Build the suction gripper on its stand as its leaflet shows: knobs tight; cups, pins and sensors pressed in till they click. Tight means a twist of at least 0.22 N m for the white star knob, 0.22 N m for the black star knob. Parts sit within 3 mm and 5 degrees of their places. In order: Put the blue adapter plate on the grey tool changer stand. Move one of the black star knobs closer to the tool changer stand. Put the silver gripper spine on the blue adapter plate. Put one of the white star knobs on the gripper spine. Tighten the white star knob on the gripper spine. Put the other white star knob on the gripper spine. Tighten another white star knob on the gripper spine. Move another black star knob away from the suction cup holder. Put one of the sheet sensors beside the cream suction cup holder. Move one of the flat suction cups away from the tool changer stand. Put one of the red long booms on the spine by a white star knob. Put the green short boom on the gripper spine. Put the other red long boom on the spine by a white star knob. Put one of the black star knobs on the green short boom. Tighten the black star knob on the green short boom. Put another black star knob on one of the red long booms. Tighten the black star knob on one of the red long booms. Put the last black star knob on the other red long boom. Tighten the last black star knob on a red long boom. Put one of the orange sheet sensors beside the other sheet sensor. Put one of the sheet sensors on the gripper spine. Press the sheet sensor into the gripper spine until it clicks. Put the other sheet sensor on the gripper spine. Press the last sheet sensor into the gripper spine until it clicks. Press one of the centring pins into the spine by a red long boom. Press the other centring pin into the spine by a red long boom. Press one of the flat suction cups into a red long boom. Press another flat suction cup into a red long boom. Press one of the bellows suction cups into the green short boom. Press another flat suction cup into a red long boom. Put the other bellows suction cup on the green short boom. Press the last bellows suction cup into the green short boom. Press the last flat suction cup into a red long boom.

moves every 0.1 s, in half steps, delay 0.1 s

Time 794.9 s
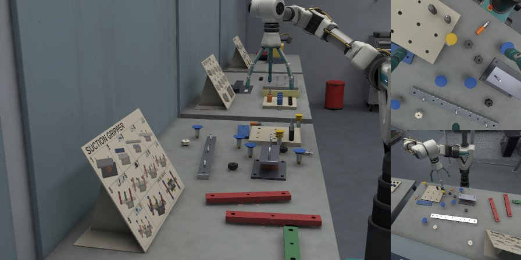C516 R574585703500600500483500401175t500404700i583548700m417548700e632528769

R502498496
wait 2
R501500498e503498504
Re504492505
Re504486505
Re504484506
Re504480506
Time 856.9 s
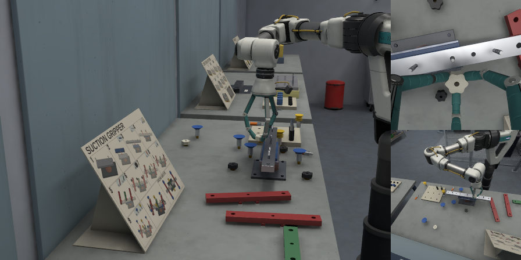C516 R557618627497600497424496436026t500482697i516511698m483511698e591533710

R506500496
hold
hold
hold
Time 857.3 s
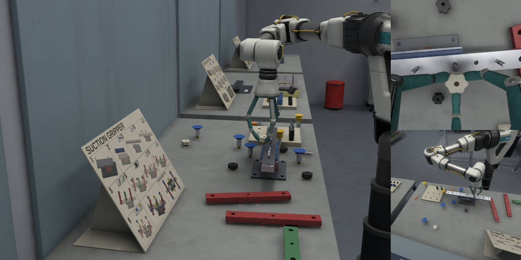C516 R559618626498600497429497430026t500482697i516511698m483511698e591533710

hold
R502498496
R502500496
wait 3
R515500497
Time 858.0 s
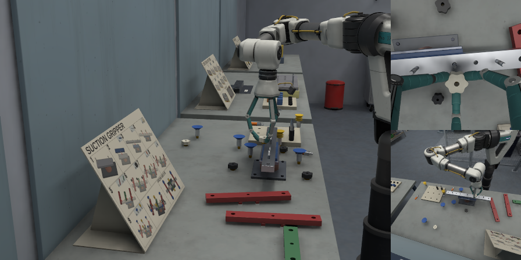C516 R559618626498600497429497430026t500482697i516511698m483511698e591533710

R525504495499500502500
R530506493
R528504494
R520504497
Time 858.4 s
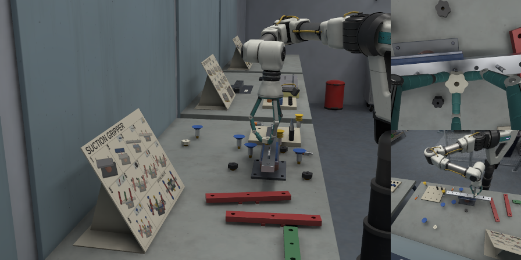C516 R562619626498600497429496430026t500482697i516511698m483511698e592534710

R510506498502500501500
R505508498
R504510497
R504510497
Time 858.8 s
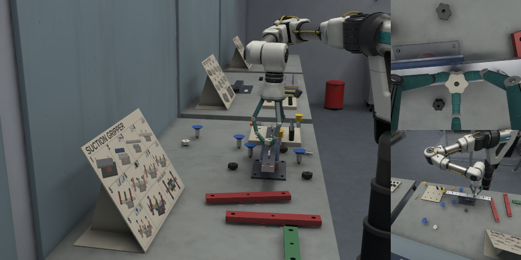C516 R563621626497600497429496430026t500482697i516511698m483511698e592534710

R503510499
R503506499t500539483i446466463m556468463
hold
hold
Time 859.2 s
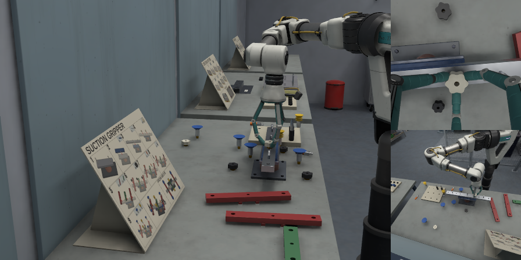C516 R564623626497600497429496430026t500482697i517511698m483511698e591534710

hold
R500504496504500497500
R498510495505508494500i445467462m555467463
R498510495505544494500
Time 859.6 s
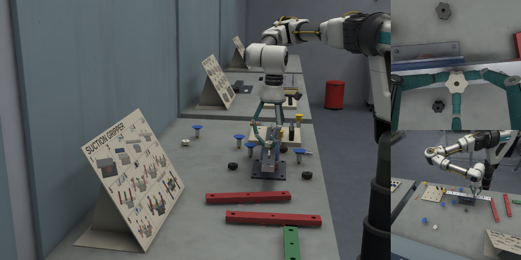C516 R563623626498600498429497430026t500482697i517510698m483511698e591534710

R499504497502586496500e496498498
R503500499500618500500t500541482i444469463m554468464
R503500499500634500500
R503500499500638500500
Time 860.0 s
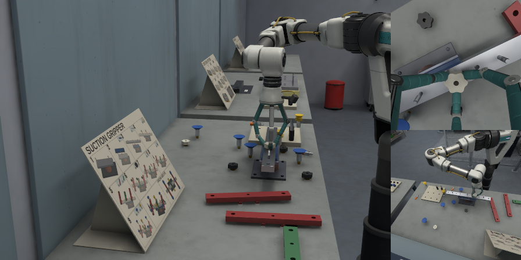C516 R563624625500600499404500470026t500481698i517509698m484511698e588535709

R501500498500638500500
R501500498500638500500
R501500498500638500500
R503500499500640500500e509498505
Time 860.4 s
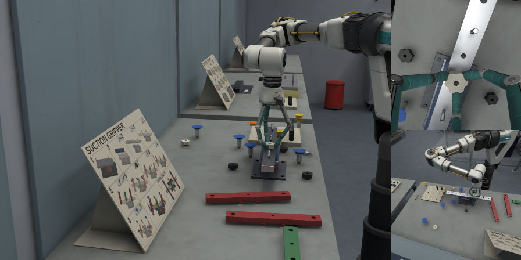C516 R563624625500600499412500547026t500481698i517509698m484510698e588535709

R502500501500640500500
R502500501500640500500i444470463m553467464
R502500501500638500500
R503500499500638500500
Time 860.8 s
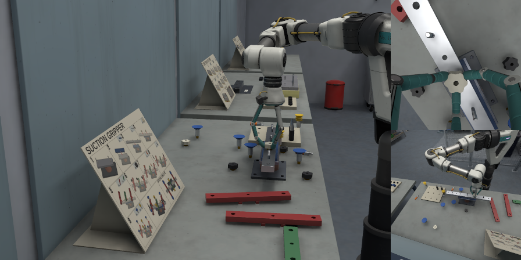C516 R563624625499600499472500596026t500481698i517509698m484510698e588535709

R503500499500638500500
R503500499500638500500e505496503
R503500499500638500500
R503500499500638500500
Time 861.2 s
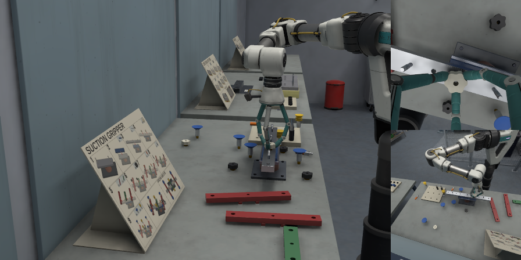C516 R563624625499600500549501587026t500481698i517510698m483510698e588535709

R503500499500638500500
R503500499500638500500
R503500499500638500500
R503500499500638500500
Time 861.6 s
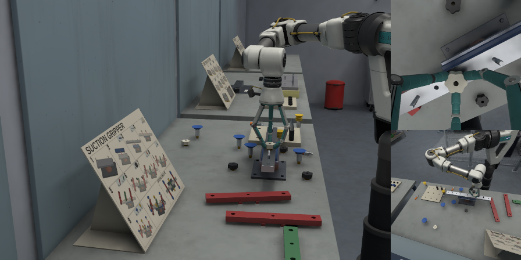C516 R563624625500600500596500526026t500481698i516510698m483510698e588535709

R503500499500638500500
R503500499500638500500e505494503
R503500499500638500500
R503500499502638501500
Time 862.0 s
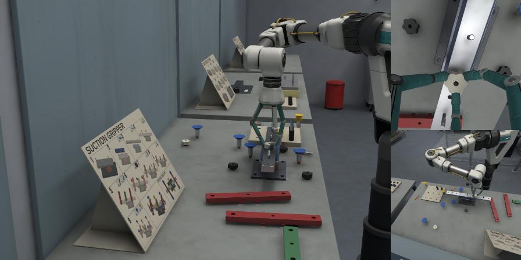C516 R563624625500600500586500450026t500481698i516510698m483510698e588536709

R503500499502638501500
R503500499500638500500
R503500499500630500500
R503500499500594500500
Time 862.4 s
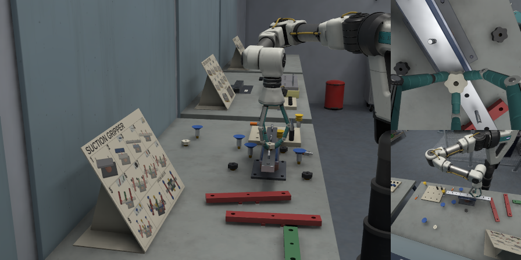C516 R563624625500600500525500403026t500481698i516510698m483510698e588536708

Rt500540483i444470463m554466463
hold
hold
hold
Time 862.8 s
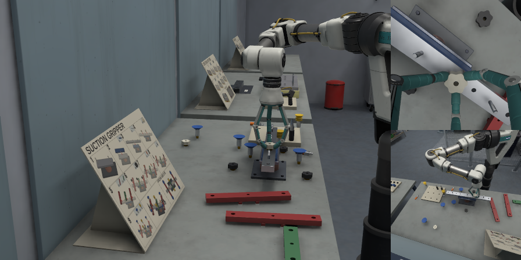C516 R563624625500600500494500400026t500481698i516510698m483510698e588536709

hold
Rt500521493i469483486m530482486
Rt500501500i500500501m500500501
Rt500499500i501500500m499500500
R501500498502490501500t500499500i501501500m499500500
R501500498500452500500t500498500i501500500m499500500
R502500496500410500500t500498500i501501500m499501500
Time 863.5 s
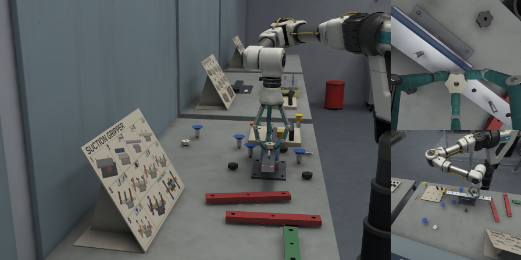C516 R563624625500600500496500400031t500479698i519512699m480511698e588536708

R504498497500378500500t500497500i502501500m498502500
R504496497499362502500
R504496497499358502500i501500499e509490505
R503496499500356500500
